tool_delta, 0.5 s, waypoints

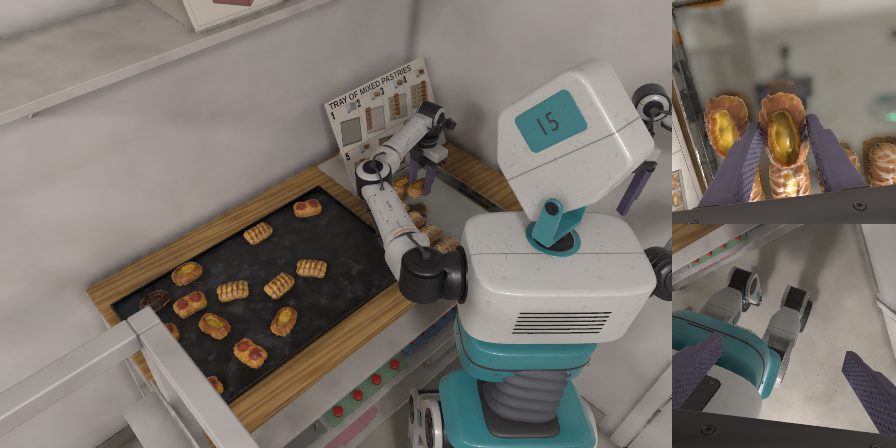R 585 868 896, -13 98 -15, 98 15 16, 128. L 255 1123 1255, 0 100 0, 65 0 -76, 47. Base. Camera 1183, 0 72 70, 100 0 0

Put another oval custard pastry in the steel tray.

R500500500 L500498529500500499499 B500500500
